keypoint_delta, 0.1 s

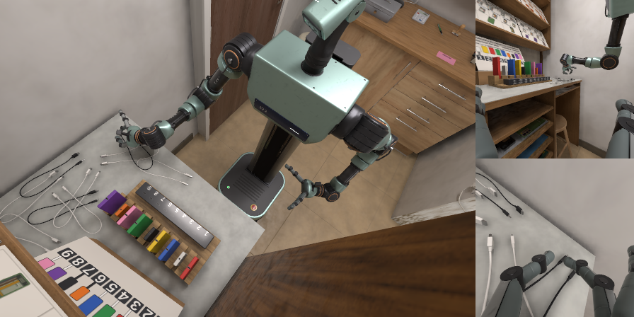R -419 911 515, -80 52 29, 7 -41 91, 54, tips 0 -9 145, 12 103 128, -12 21 146. L 339 944 330, -98 -20 5, 4 5 100, 126, tips 0 96 132, 12 -103 128, -12 -103 128. Base. Camera 1848, 11 90 43, 99 -12 0

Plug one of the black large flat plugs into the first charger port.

R487511497512508544546514539t500500500i500500500m500500500 L500500500t500500500i500500500m500500500
